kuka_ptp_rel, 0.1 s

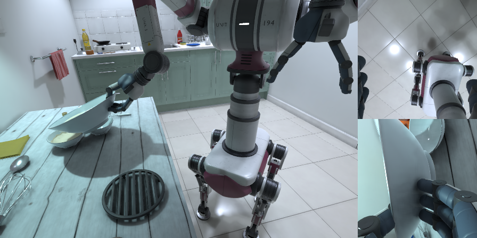R joints 130 10 15 115 -108 -64 -21, 540 -364 949, 37 -70 -62, -28 55 -79, 4, tips 0 -11 144, 23 9 146, 0 10 146, -23 8 146. L joints 138 49 55 122 114 77 -28, 427 222 1074, 0 0 -100, 0 -100 0, 126, tips 0 76 145, 23 -74 147, 0 -74 147, -23 -74 147. Torso joints 224. Camera 959 205 1210, -74 -49 -45, -53 85 -5

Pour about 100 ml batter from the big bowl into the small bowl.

R: PTP_REL {A1 0.75, A2 0.89, A3 -0.19, A4 0.23, A5 -0.20, A6 1.10, A7 -0.88}
R: GRIP(0.0)
